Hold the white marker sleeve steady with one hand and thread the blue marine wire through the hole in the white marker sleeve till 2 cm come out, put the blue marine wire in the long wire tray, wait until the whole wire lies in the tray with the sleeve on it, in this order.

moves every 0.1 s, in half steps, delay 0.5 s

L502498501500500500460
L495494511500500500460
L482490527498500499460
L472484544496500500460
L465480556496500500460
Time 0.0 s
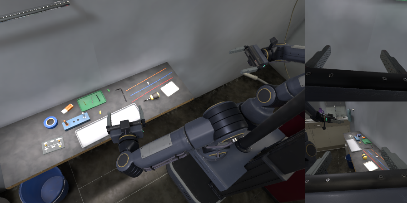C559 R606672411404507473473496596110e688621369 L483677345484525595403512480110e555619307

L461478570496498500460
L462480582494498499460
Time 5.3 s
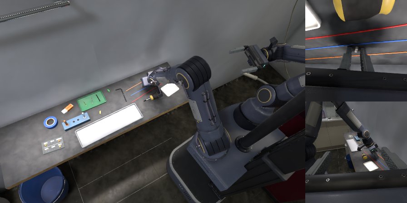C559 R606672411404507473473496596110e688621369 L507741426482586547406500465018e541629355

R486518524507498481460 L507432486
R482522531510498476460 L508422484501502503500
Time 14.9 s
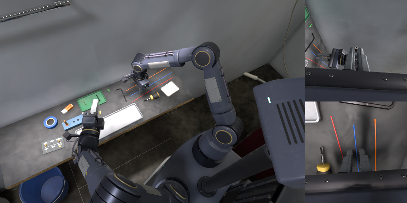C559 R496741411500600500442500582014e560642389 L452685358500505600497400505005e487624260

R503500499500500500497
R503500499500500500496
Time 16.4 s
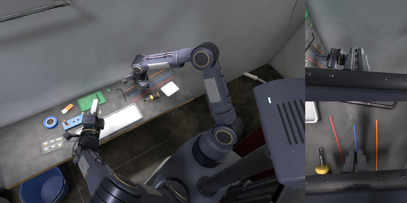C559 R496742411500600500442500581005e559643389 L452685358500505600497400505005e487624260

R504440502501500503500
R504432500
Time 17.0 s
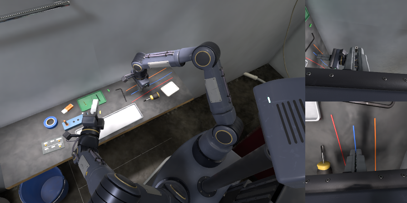C559 R496739411501600500442500581001e561641388 L452685358500505600497400505005e487624260

R506396487512500508500e543468472
R502398483513500511500e537470469
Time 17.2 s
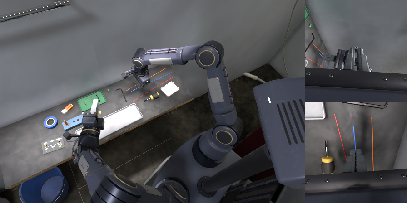C559 R496730411499600501442499582001e563638386 L452685358500505600497400505005e487624260

R493404470513502509500
R483412454513504509500
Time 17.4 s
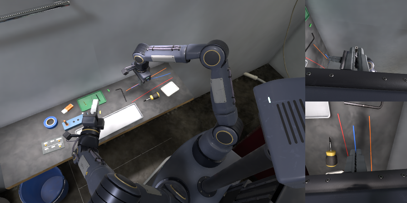C559 R497724411499600502442497581001e567634383 L452685358500505600497400505005e487624260

R469438436510504507500
R457458421506506505500
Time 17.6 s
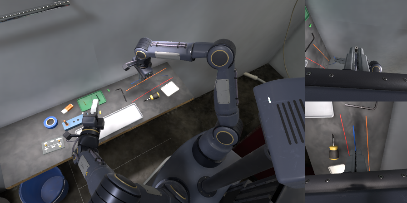C559 R497710410495600508442491581001e572630380 L452685358500505600497400505005e487624260

R450482417504506502500
R446494415504506502500
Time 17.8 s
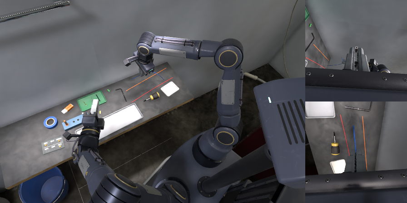C559 R498699408491599512443485581001e576627377 L452685358500505600497400505005e487624260

R448502421502506501500
R450502426500506500500
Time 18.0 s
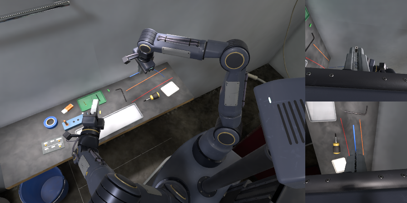C559 R496690404488598517444479580001e578624373 L452685358500505600497400505005e487624260

R451504436500504500500
R458502450
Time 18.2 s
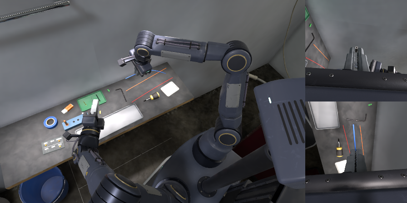C559 R491685395487597520447476581001e576623370 L452685358500505600497400505005e487624260

R461500461e458516490
R465500472499502502500
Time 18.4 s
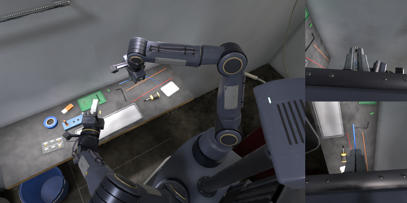C559 R485684386487597522449474582001e571624367 L452685358500505600497400505005e487624260

R471500481
R480500486
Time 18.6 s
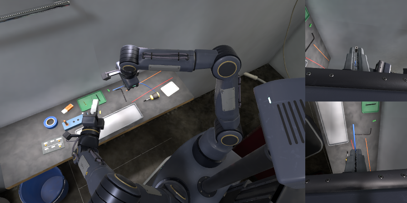C559 R479684378487597522450474583001e565624364 L452685358500505600497400505005e487624260

R490498493
hold
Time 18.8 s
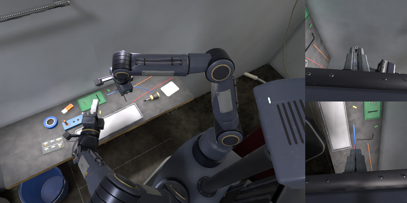C559 R474685372488597523451474583001e560626361 L452685358500505600497400505005e487624260

hold
hold
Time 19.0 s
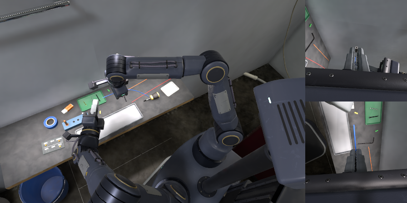C559 R470685369487597522452474584001e556628361 L452685358500505600497400505005e487624260

hold
hold
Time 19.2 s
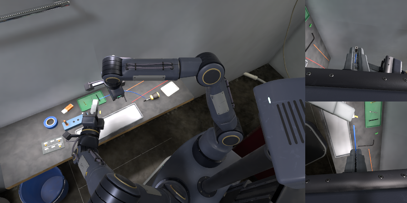C559 R467685368487597522452474584001e553629360 L452685358500505600497400505005e487624260

hold
hold
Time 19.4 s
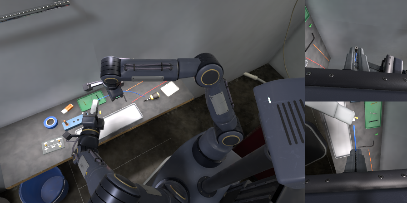C559 R467685367487597522452474584001e553629359 L452685358500505600497400505005e487624260

hold
hold
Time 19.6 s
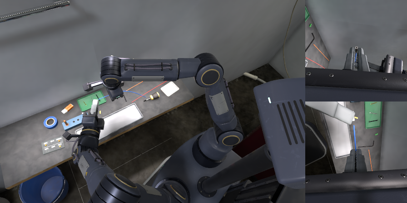C559 R467685367487597522452474584001e553629359 L452685358500505600497400505005e487624260

R500500496
R495500493
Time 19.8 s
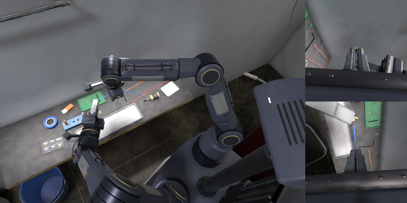C559 R467685367487597522452474584001e553629359 L452685358500505600497400505005e487624260

R495500493
R497500496
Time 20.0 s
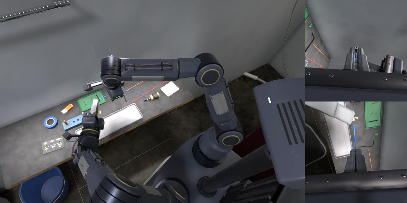C559 R467685367487597522452474584001e553629359 L452685358500505600497400505005e487624260

R499500497
R497498496
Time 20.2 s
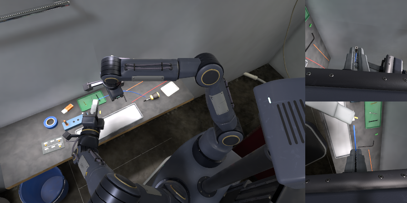C559 R467685367487597522452474584001e553629359 L452685358500505600497400505005e487624260

R497498496
R499498497
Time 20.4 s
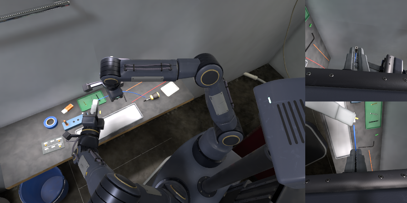C559 R466685367487597522452474584001e552629359 L452685358500505600497400505005e487624260

hold
hold
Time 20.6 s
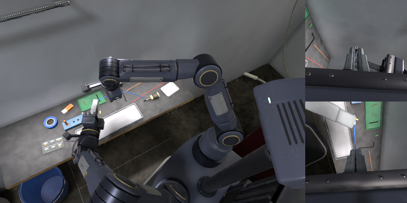C559 R465685366487597522452474584001e551629359 L452685358500505600497400505005e487624260

hold
hold
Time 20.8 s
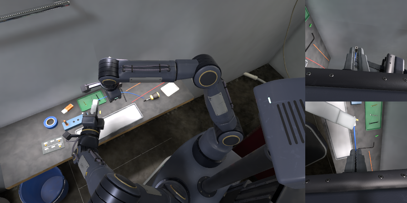C559 R465685366487597522452474584001e551630358 L452685358500505600497400505005e487624260

R496498498
R492498494
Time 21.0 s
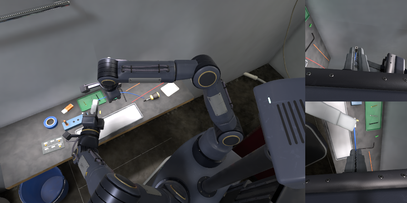C559 R464685366487597522452474584001e550630358 L452685358500505600497400505005e487624260

R488500492
R487500491
R485498490
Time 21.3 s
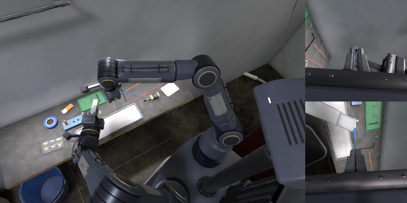C559 R464685366487597522452474584001e550630358 L452685358500505600497400505005e487624260

R485498490
R487500491
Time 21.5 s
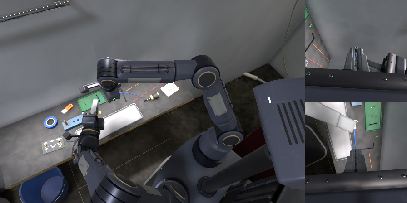C559 R464685365487597522452474584001e550630358 L452685358500505600497400505005e487624260

R487498491
R488498492
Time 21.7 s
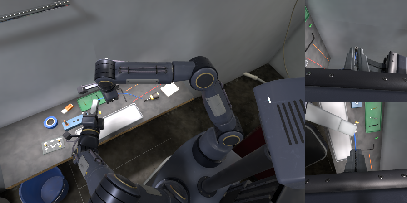C559 R462685364487597522452474584001e548631357 L452685358500505600497400505005e487624260

R492498494502500501500
hold
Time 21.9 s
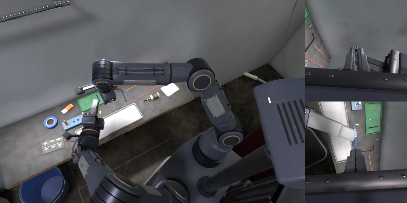C559 R460685363487597522452474584001e546632356 L452685358500505600497400505005e487624260

hold
R502498501
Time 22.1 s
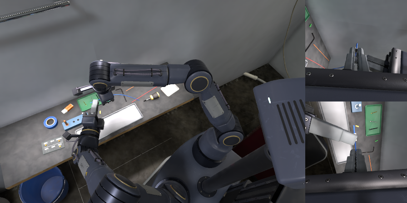C559 R458685362487597522452474584001e544633356 L452685358500505600497400505005e487624260

hold
hold
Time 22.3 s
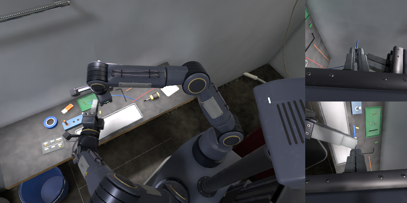C559 R457685362487597522452474584001e543634355 L452685358500505600497400505005e487624260

hold
hold
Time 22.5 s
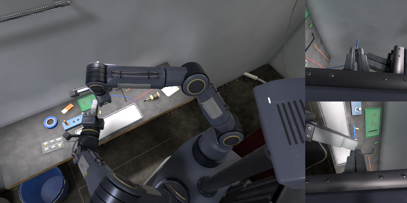C559 R456685361487596523452474584001e542635354 L452685358500505600497400505005e487624260

hold
hold
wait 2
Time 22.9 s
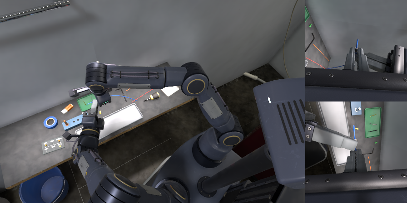C559 R456685361487596523452474584001e542635354 L452685358500505600497400505005e487624260

L503498499500500500515
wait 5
L504498497
L503498481
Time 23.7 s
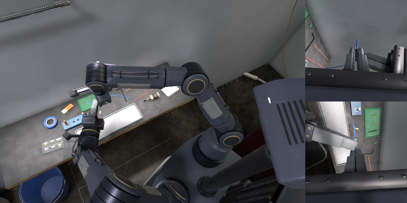C559 R456685361487596523452474584001e542635354 L452685358500505600497400505005e487624260

L501496462
L497496447
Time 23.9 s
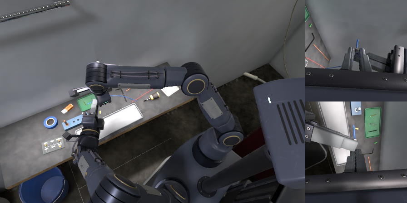C559 R456685361487596523452474584001e542635354 L452685358500505600497400505019e487624260

L488498438500500500510
L475498429
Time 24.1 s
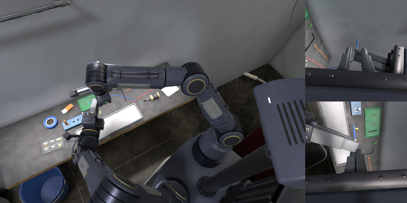C559 R456685361487596523452474584001e542635354 L452685358500505600497400505020e487624260

R503498499 L463498421
R500498491500498504500 L453498419
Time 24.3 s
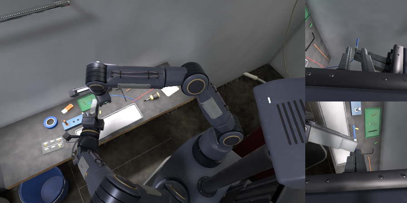C559 R456685361487596523452474584001e542635354 L452685356500505600497400505020e487624259

R497498483503496508500 L450498422
R497496479504496511500 L449498423
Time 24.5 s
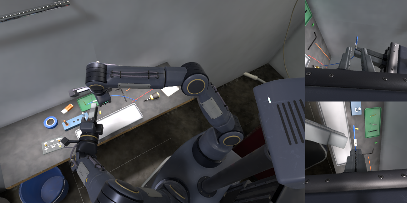C559 R456685361487596523452474584001e542635354 L451684351500505600497400505020e489623256

R495496473503494513500 L447500422
R494500468504494515500 L447500422
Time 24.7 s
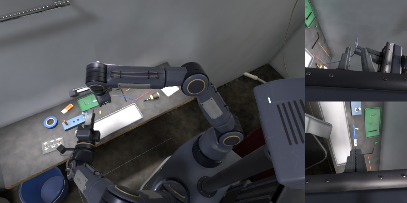C559 R456685361487596523452474584001e542635354 L448684343500505600497400505029e490623253

R491508464505494516500 L451500429
R486526464504494515500 L455500438
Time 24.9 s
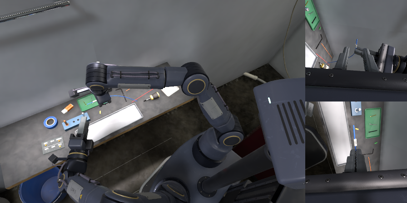C559 R456685360486596523452473583001e542635354 L443684334500505600497400505030e490623252

R483546467501496512500 L462498446
R479564474 L470498456
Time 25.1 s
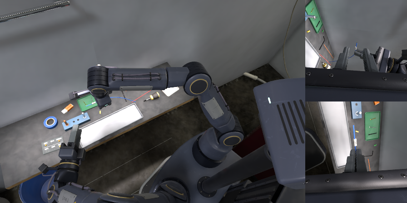C559 R455685358482595524452470582001e544633353 L437684326500505600497400505030e488624251

R481576480e468524497 L478498467
R482582487498500499500 L488498483
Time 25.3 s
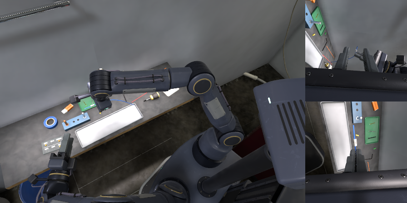C559 R454685355476594525451466581001e546631352 L431684317500505600497400505030e486625251

R483582489497500496500
R482582491496500494500
